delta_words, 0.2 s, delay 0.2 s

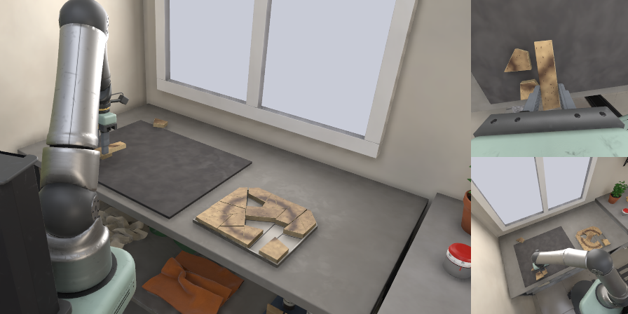R -384 607 1172, -2 100 -7, 79 -3 -61, 35. Base. Camera 685, 3 46 89, 100 -6 0

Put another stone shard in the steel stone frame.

R right 84 up 1 near 47 tipaway 1 cw 28 close 35 B500500500
